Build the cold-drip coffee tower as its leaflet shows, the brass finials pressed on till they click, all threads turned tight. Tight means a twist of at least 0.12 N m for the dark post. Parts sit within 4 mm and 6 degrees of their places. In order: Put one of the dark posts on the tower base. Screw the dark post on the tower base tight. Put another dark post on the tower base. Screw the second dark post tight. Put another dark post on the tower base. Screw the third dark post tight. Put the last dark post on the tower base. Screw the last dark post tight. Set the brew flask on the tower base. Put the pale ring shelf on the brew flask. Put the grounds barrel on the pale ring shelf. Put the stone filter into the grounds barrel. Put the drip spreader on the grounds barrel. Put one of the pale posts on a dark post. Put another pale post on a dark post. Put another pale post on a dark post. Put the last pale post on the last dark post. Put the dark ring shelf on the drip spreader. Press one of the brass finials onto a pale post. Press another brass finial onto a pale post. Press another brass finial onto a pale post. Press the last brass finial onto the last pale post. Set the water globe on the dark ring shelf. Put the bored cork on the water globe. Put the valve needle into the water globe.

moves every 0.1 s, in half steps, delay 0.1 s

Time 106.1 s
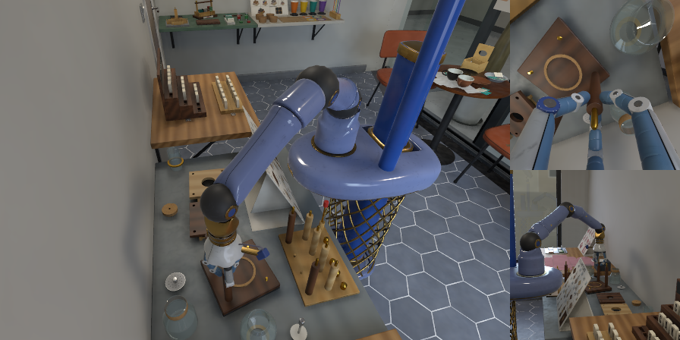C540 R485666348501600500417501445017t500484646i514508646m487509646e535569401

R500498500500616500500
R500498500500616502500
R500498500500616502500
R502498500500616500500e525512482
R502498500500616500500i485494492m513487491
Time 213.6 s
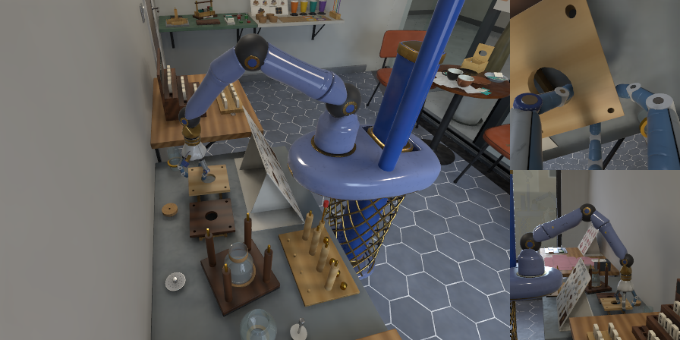C540 R446687467499600500424499565062t500462646i534520646m466520646e501565453

R526440398500488498500
R526440398500490498500
R524436398500490498500
R522430400500490500500
R523428402500492500500
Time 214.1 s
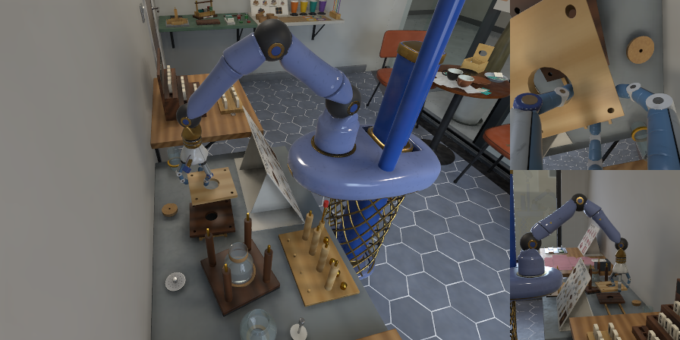C540 R452670440499600501418499557062t500462646i534520646m466520646e514553439

R525428402500492498500
R525430402498492498500
R528438400498492498500
R532446395500492498500
R538458393500492498500
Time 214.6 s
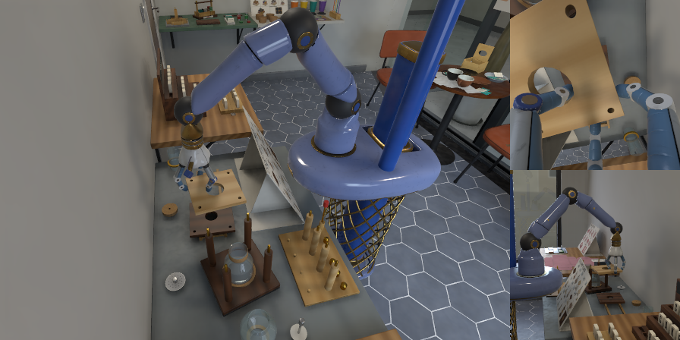C540 R460653413499600500414499550062t500462646i534520646m466520646e526547431

R544466390500492498500
R548476390498492500500
R550484390498492500500
R550488392500492498500e527516456
R546494400500492498500i477484491m524485491
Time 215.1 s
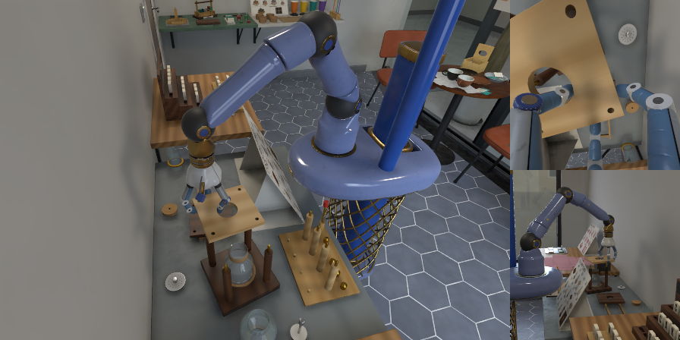C540 R472647384500600501410499544062t500462646i534520646m466520646e535548421

R535512429
R519526462498496500500
R507520485
hold
R500500502
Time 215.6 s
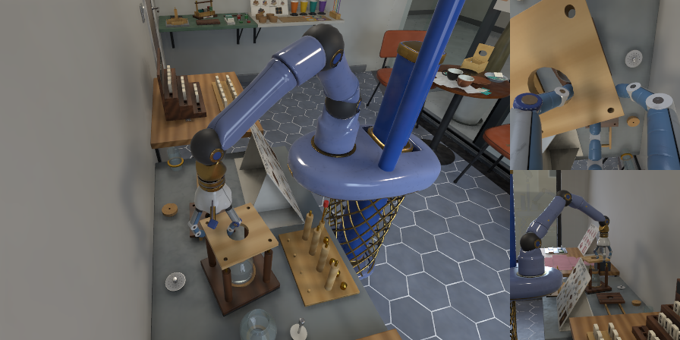C540 R477651373499600500409499541062t500462646i534520646m466520646e536552415

hold
hold
hold
R498500500500500498500
R498506500500500496500
R498510502
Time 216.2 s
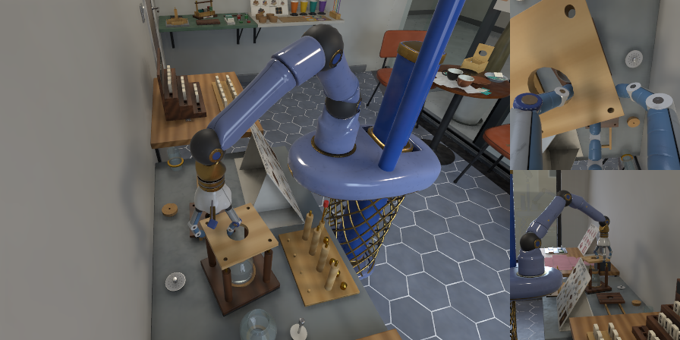C540 R477651373501600500409500541062t500462646i534520646m466520646e535552415

R498510502500500496500
R500508502
R500510500
R500510500
R500510500
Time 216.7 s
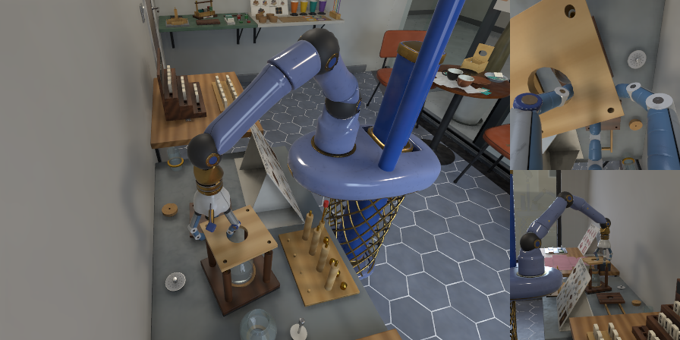C540 R476654373502600500409502541062t500462646i534520646m466520646e534554415

R500510500
R500510500
R500510500
R500510500
R500510500m523484491
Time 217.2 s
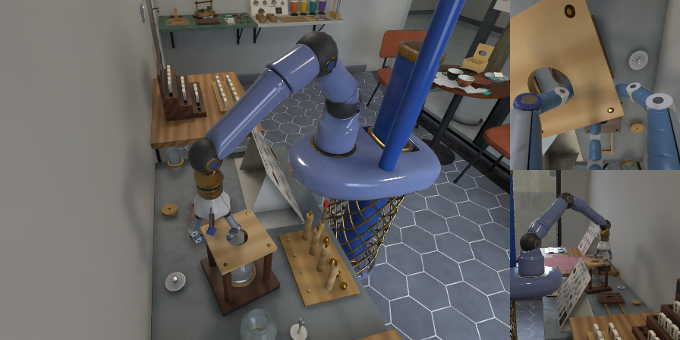C540 R476658373502600500409502541062t500462646i534520646m466520646e533555414

R500510502
R500510502
R500510500
R500510500
R500510500
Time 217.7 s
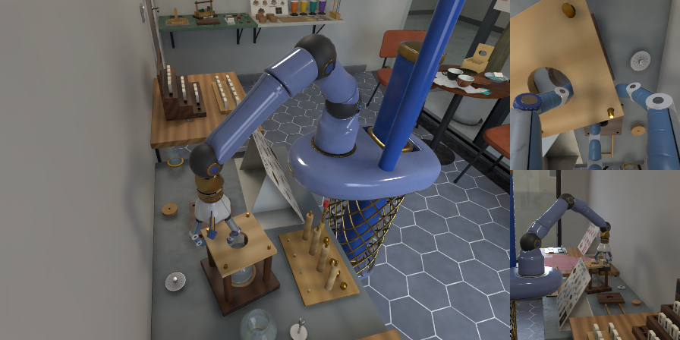C540 R476661373502600500409502541062t500461646i534520646m466519646e532556413

R500510502
R500498500
hold
hold
hold
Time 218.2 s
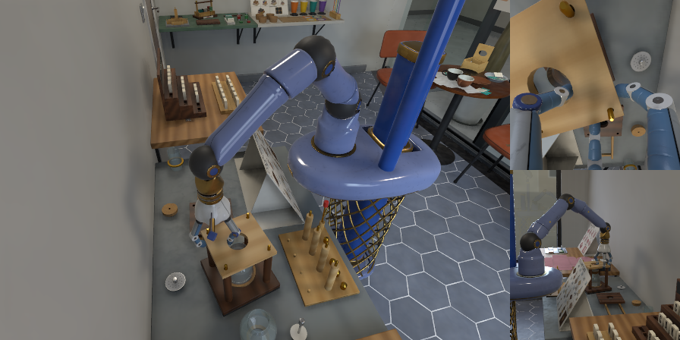C540 R476661373502600500409502541062t500461646i534519646m466519646e532557413

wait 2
Rt500517496i481487494m520487493
R498500500500498500500t500507499i492494498m509494498
Rt500499500i500500501m500500501
R500498500i501501500m499501500
R500496500t500499500i502501500m499501500
R500490500t500499499i502501499m499501499
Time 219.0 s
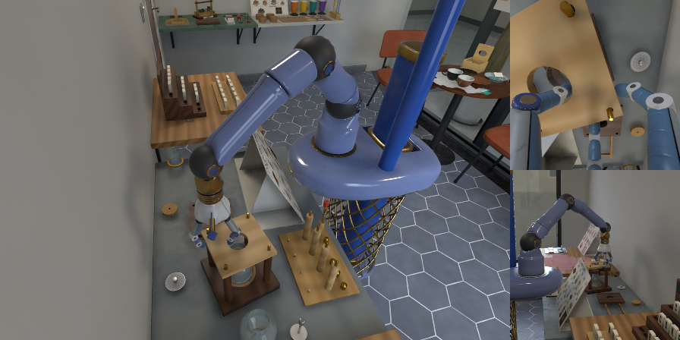C540 R476661373502600500408502540066t500459647i535520646m464520647e532557413

R500476500t500496500i504502500m497502500
R498464506500504500500t500494500i504503500m495503500
R488462531500510500500t500495500
R477468560500516500500t500498500i502502500
R465484587500522500500
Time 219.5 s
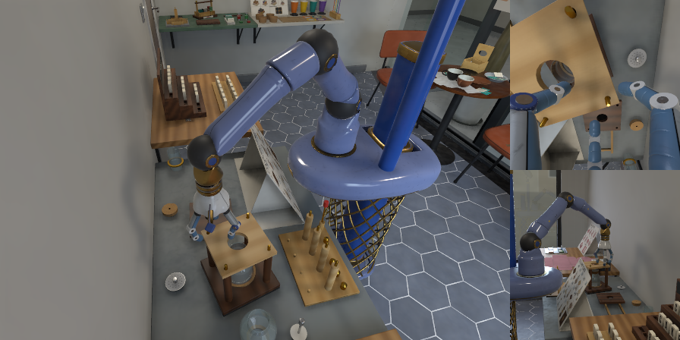C540 R474654378502600500410502544077t500453646i539523646m460523646e533552418

R456496604500526500500t500503500i498499500m503499500
R450504610500526500500t500505500i496497500m504498500
R450510610502522500500t500505500m504498500
R450512608502518500500t500502500i498498500
R448514606500516500500t500509498i490494498m511494498
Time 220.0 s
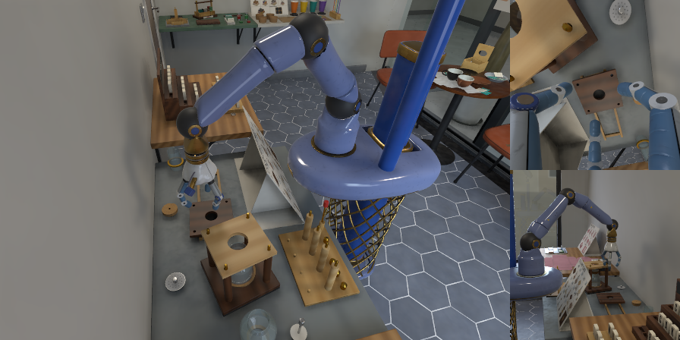C540 R463654405502600500422502563070t500457646i537521646m463521646e526549428

R446518606500514500500t500502500i498499500m502499500
R446518606502512502500t500509499i490494498m510494498
R448518606502512502500t500497501i504502501m496502501
R448516606500512500500
R446518606500512500500
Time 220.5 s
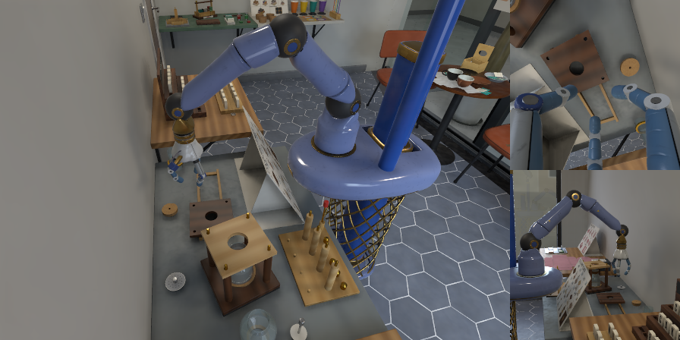C540 R449658433501600499430501572057t500463646i531518645m469518646e515553439

R446518606500512502500i503502501
R446518606502514502500
R448520604502516502500
R446522604500516502500
R448522604500518502500
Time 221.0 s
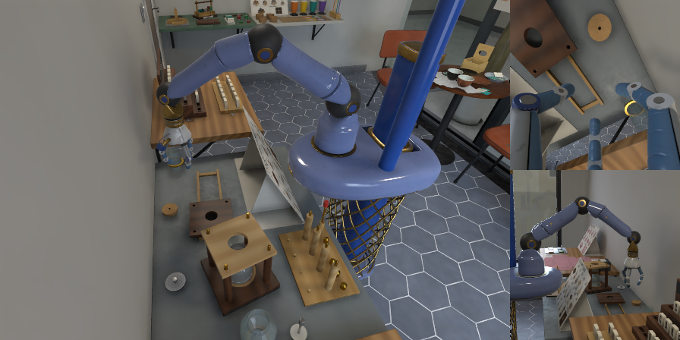C540 R434664462501600500440501580066t500459646i536520647m465520646e502563451

R448522604500518502500
R448524602500520502500
R448524600500520502500
R453526590500518502500
R467534563500512502500
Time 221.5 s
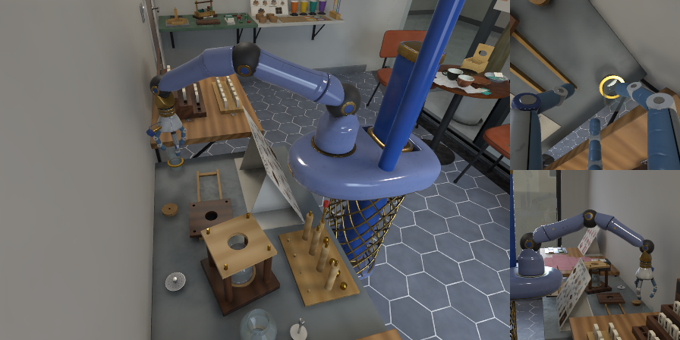C540 R420670489501600499455501589066t500459646i536520647m465520646e492581469

R482540531500506502500
R493526509
hold
hold
hold
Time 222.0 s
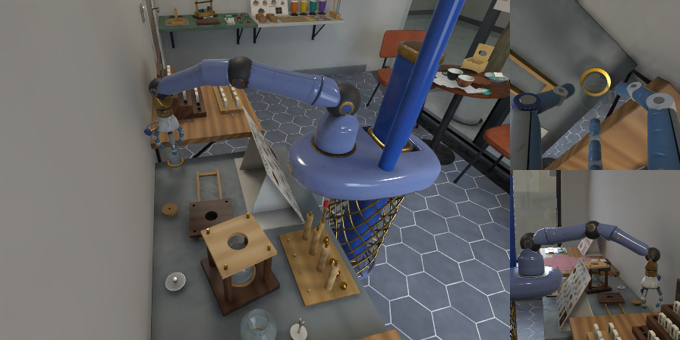C540 R417676496501600499459501591066t500459646i536520647m465520646e490588472

R500500500
R500502500
R502516502500502502500
R502532502
R502536500502500502500
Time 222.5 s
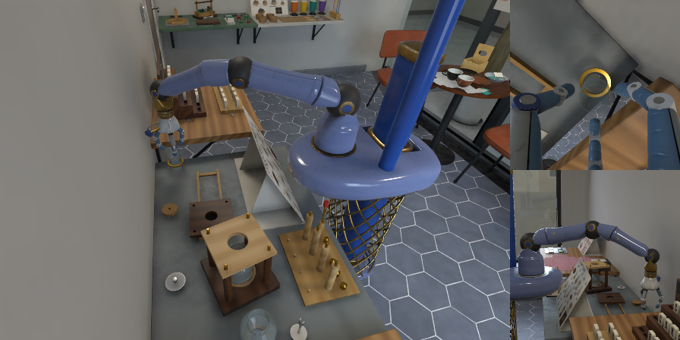C540 R417679496500600499460501592066t500459646i536520647m465520646e490589472

R502532500t500502500i497499500m502499500
R500518500t500505500i495498500m504498500
hold
Rt500505500i496497500m504498500
Rt500505500i496497500m504498500
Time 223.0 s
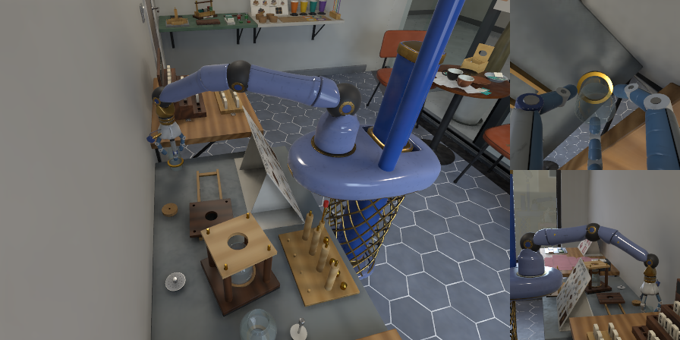C540 R417684496499600500460500592057t500464646i531518647m468518646e489591472

Ri496497500m504498500
Rt500504500i496497500m504498500
Rt500501500i499500500m500499500
Rt500506499i492496498m507496498
Rt500512496i485492494m515491495
R500496500t500516494i480488491m520488492
R502476498
R507454491m519489492e511462481
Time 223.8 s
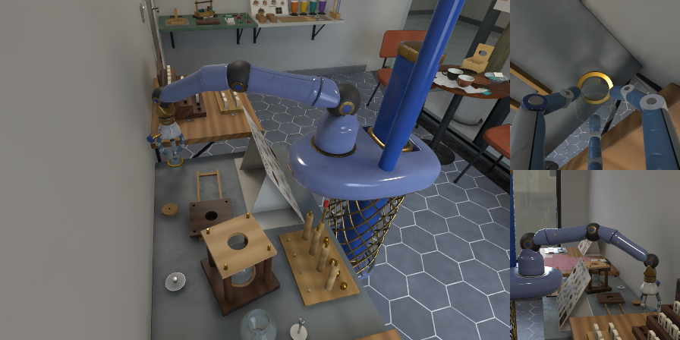C540 R417683496499600500460500592048t500469646i527516646m472516646e490590472

R527444464t500514495
R549446434
R562450415
R565454411
R565456409
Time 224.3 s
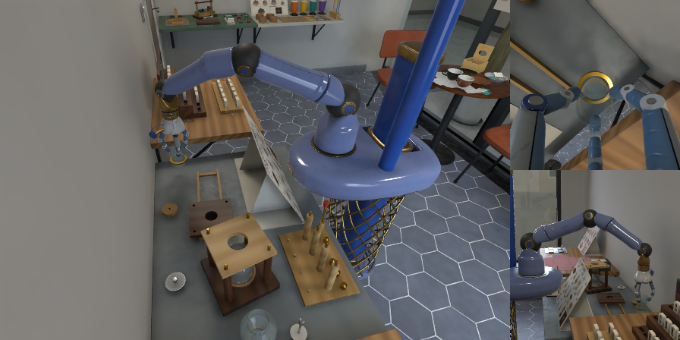C540 R428670481499600500460499591047t500469646i527515646m472516646e498568457

R565456407
R563454405
R561454405
R559456403498502498500
R557456401
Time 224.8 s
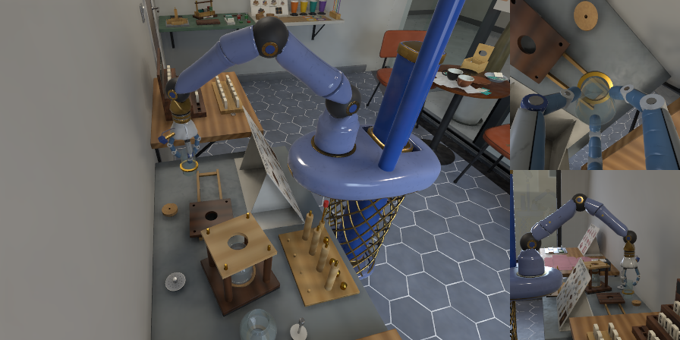C540 R444659456499600500460499592047t500469646i527515646m472516646e514551443

R552454400500500498500
R550454398i481490492
R550456398
R550456398
R550460400
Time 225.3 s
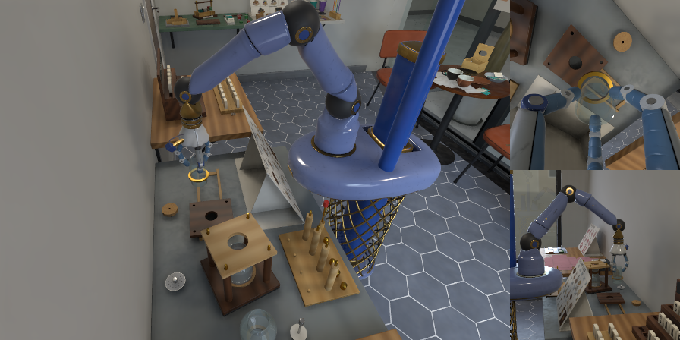C540 R458647430499600500460500592047t500469646i527516646m472516646e530543434

R550462398
R552466396e548490470
R554470398e546494470
R556476397498500500500
R556476395
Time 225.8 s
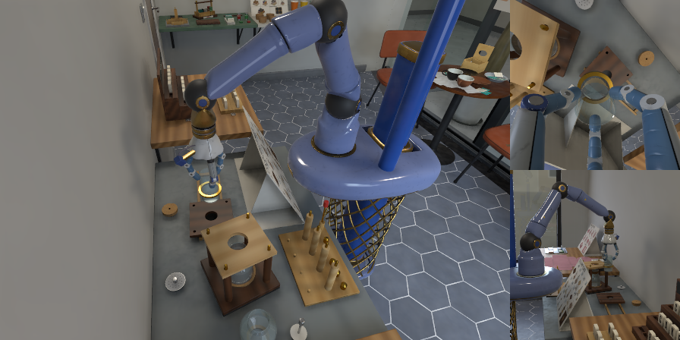C540 R472638402499600500460499592047t500469646i527516646m472516646e542540427

R558478395
R558482397
R557484401
R553488408
R537506433
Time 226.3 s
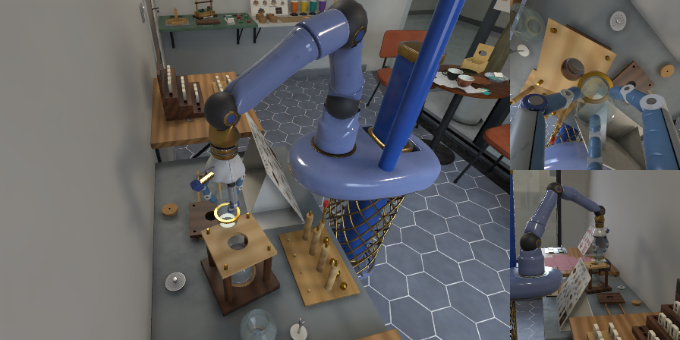C540 R487633375499600500460500592047t500469646i527516646m472516646e549542419

R521524464
R507520487
hold
hold
hold
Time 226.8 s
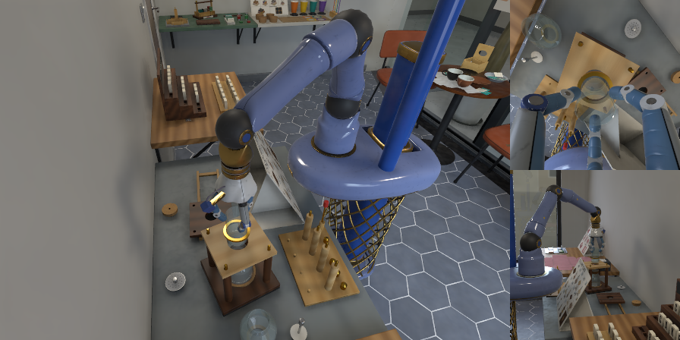C540 R491637368499600500460500592047t500469646i527516646m472516646e550544416

R500500500
R500506500502500498500
R500510502502500496500
R500510502
R500510502
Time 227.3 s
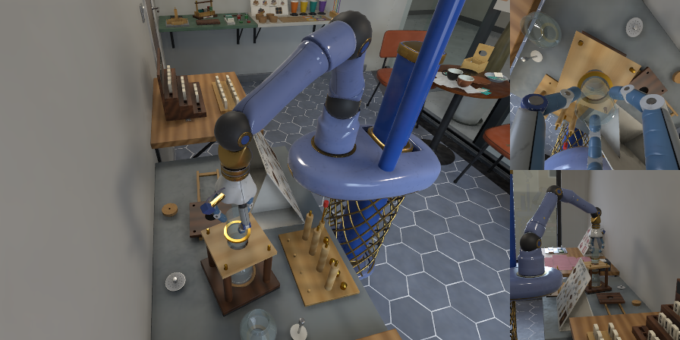C540 R491638368501600501460500592047t500469646i527516646m472516646e549545415

R500510502
R500510500
R500510500
R500510500
R500510502
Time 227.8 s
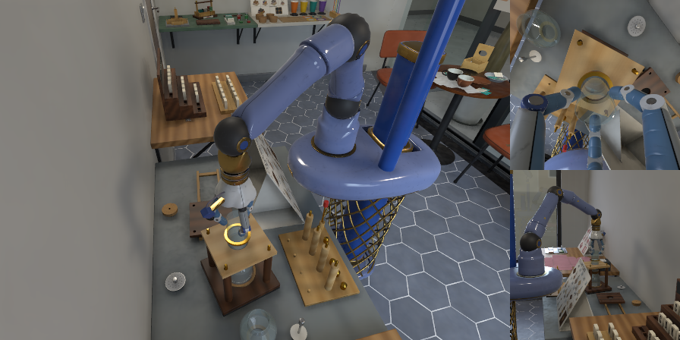C540 R491641368501600501460500592047t500469646i527516646m472516646e548546414

R500510502
R500510500
R500510498
R500510500i481491493
R500510502
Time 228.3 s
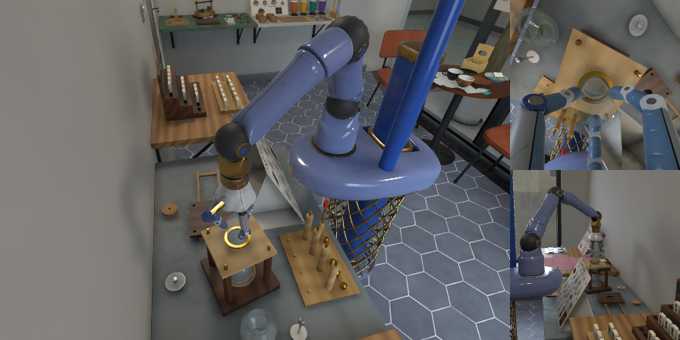C540 R491645368501600501460500592047t500469646i527516646m472516646e548547413

R502510500
R502510500
R500510500
R500510500
R500498500
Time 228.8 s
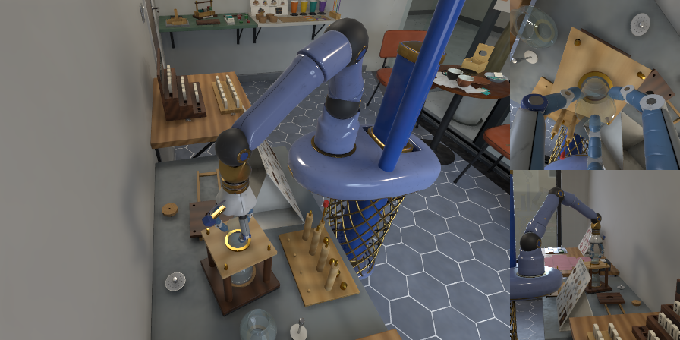C540 R491647368501600500460500592047t500469646i527516646m472516646e547548413

hold
hold
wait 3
Rt500513495i483491493
R500500502500498500500t500506498i491495497m509495497
Rt500499500i500500501m500500501
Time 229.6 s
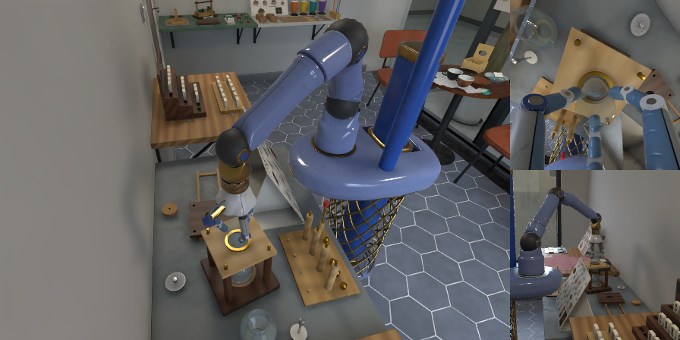C540 R491647368501600501460500592048t500469646i527516646m472516646e547548413

Ri501501500m499501500
R500498500t500499500i501501500m499501500
R500496500t500499500i501501500m498501500
R500490500t500497500i502502500m498502500
R500476500t500492500i506504500m494504500
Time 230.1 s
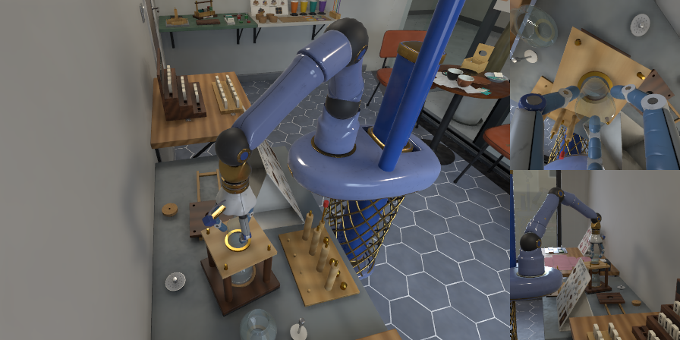C540 R491646368501600501459500591053t500466646i529517647m469518647e547548413

R502460498500502500500t500493500m496503500
R511448489
R524446472
R546482446i501500500m499500500
R568524423t500502500i498498500m502498500
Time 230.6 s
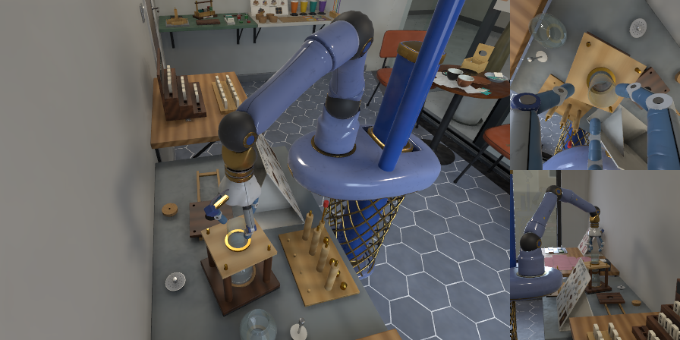C540 R496636362501600500460500592066t500459646i535521647m465521647e551546414

R577548412t500508500i493495500m507495500
R579552412t500512500i490494500m510494500
R574560422t500512500i489494500m511494500
R573572430t500512500i489494500m511494500
R571582438t500504500i498499499m502499499
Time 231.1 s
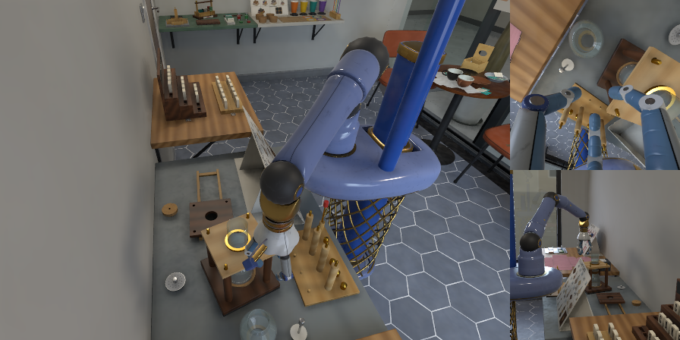C540 R516651340501600502460499592039t500473646i524514647m476514647e558557401

R572588446t500505498i493496497m507496497
R565594455t500501500i498499500m502499500
R553596464496500502500t500504501i497498501m503499501
R533582479t500502501i498499501m502499501
R513560493t500500501i499500500m501500500
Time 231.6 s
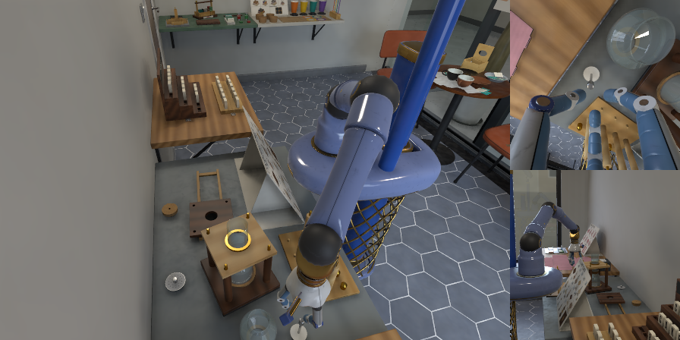C540 R531675329500600501460499592028t500478647i519511647m481511647e563572391

R500532498t500507497i491495496m509495496
R498512500t500502500i499499500m501499500
Rt500505498i495497498m505497498
Rt500507497i491495496m508495496
R500500500t500498501i502501502m498501502
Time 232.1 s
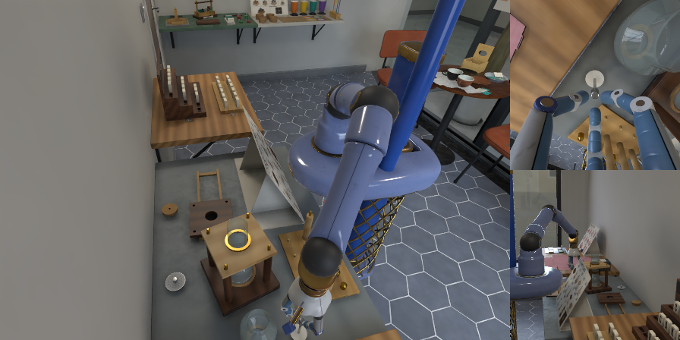C540 R531679329500600500460500592015t500484645i513507644m487508644e563574390

R500516498
R498530498500498498500t500497503i504502504m496502504
R498524500t500503501i498499501m502499501
Rt500505500i495497500m504497500
Rt500506500i495497500m505497500
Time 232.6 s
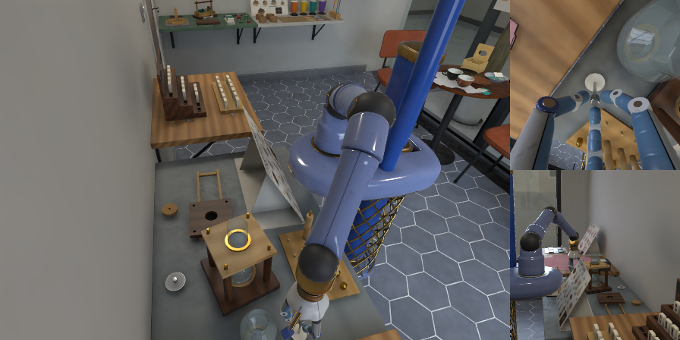C540 R531684329501600500460500591015t500484647i513508647m486508647e562577389

R500500500t500505500i495497500m505497500
Rt500505500i499499500m505497500
Rt500503498i495497497m504498497
Rt500506496i491495494m508495494
R500496500t500508495i487492492m512493492
R500476500i488493493m511494493
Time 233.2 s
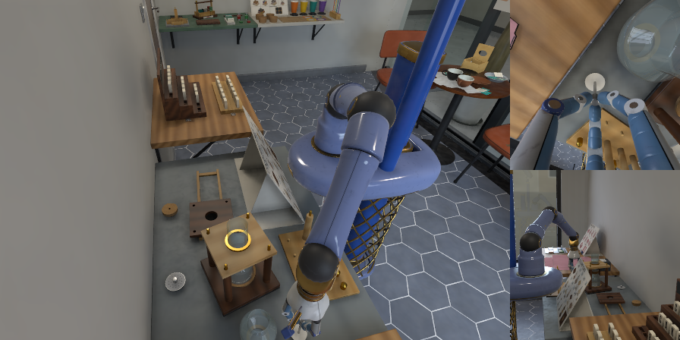C540 R531684329501600500460500591010t500487647i511506647m489506646e562577389

R498450502m511494494
R492422507
R483402513
R468398525
R454400534
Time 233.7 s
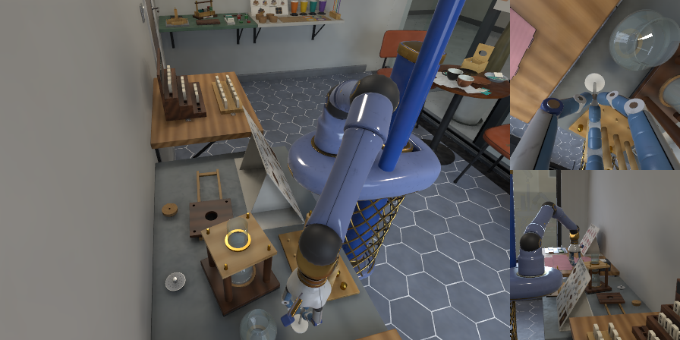C540 R529666331501600500459501591009t500487646i511506647m489506646e562564395

R445402540
R441406545502502500500
R441408547
R444408548
R446408550
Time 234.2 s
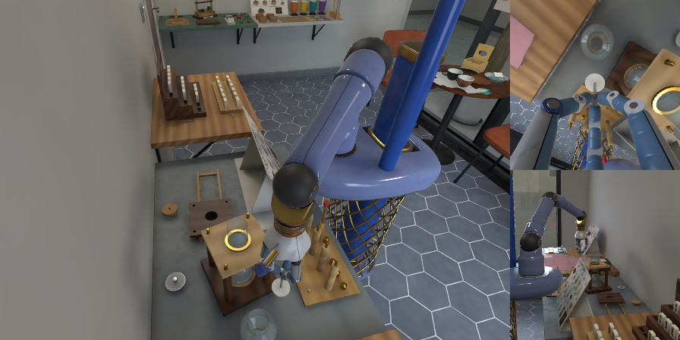C540 R515641342501600499460501592009t500487646i511506647m489506646e557551407

R446410552
R442420561
R437432569e485474535
R436448575
R437468573
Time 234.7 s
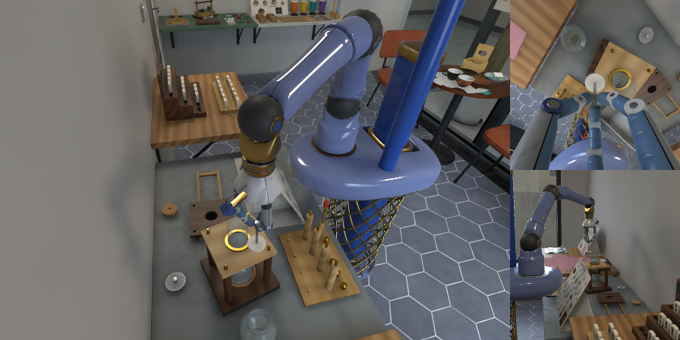C540 R499620358501600499460501592009t500487646i510506647m489506646e553542417

R454496554
R474518530
R489518511
R496506504
hold
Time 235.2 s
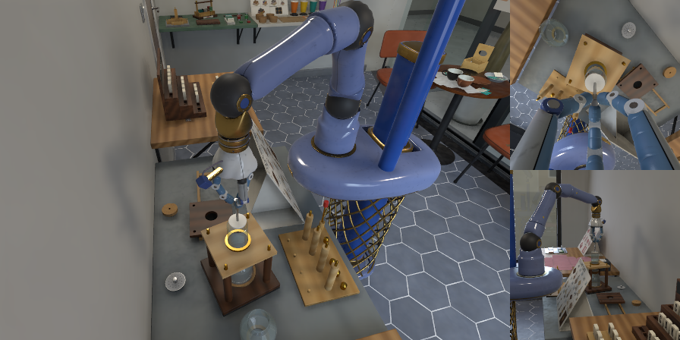C540 R491620368501600500460501592009t500487646i510506647m489506646e550541420

hold
hold
R502504502
R502508504
R500510504498500502500
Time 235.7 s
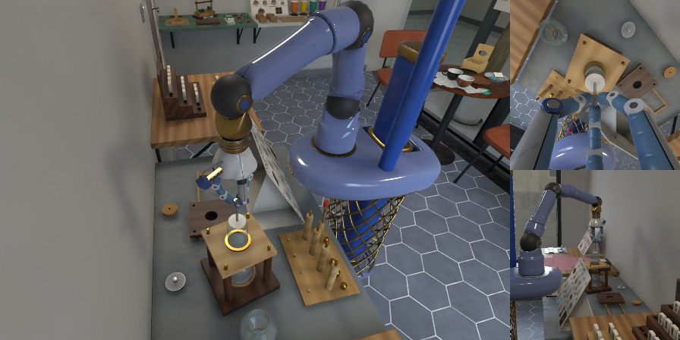C540 R491621368501600500460500592009t500487646i510506647m489506646e550541420

R500510502
R500510502
R500510500
R500512500
R500512500
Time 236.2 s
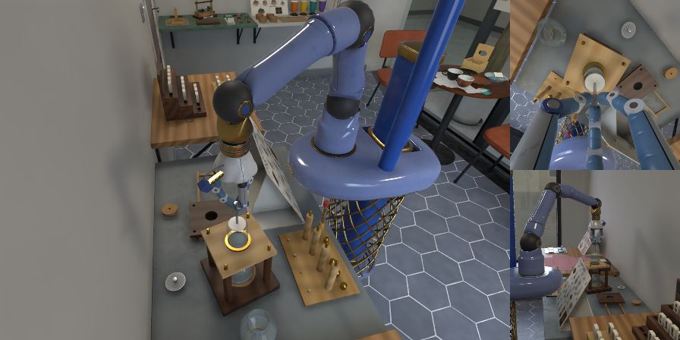C540 R491624368500600499460501592009t500487646i510506647m489506646e551541420

R500510500
hold
hold
hold
R500516502
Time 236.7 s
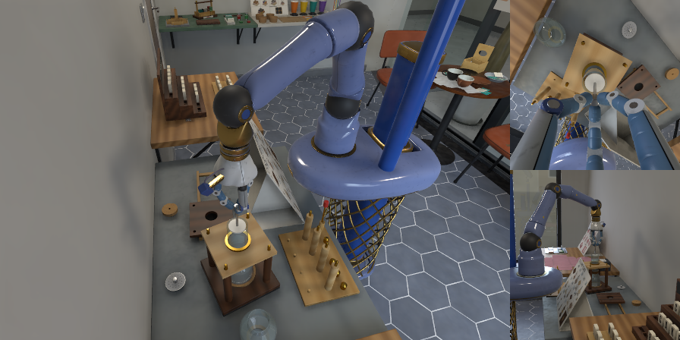C540 R491626368500600499460501592009t500487646i510506647m489506646e551542420

R500534502
R500546500500500498500
R500550500
R500548502498500500500
R500542502
